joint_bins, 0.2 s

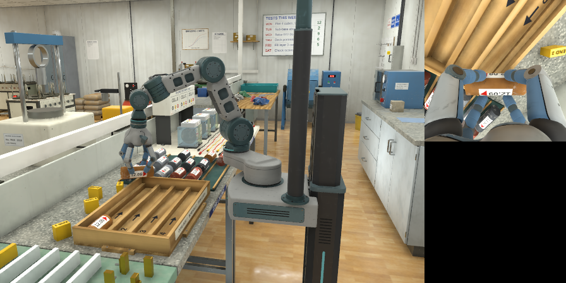R joints 44 -75 16 101 5 58 35, 530 79 123, 9 0 -100, 99 -13 9, 55, tips 0 -37 155, 37 0 156, 0 36 156, -37 0 156. Torso joints 552. Base. Camera -46 1262 537, 22 -94 -24, -97 -23 -1

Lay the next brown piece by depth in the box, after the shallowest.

110 124 133 121 134 129 100 64 128 127 129 128 127 128 129 128 128 128 127 128 128 128 128 128
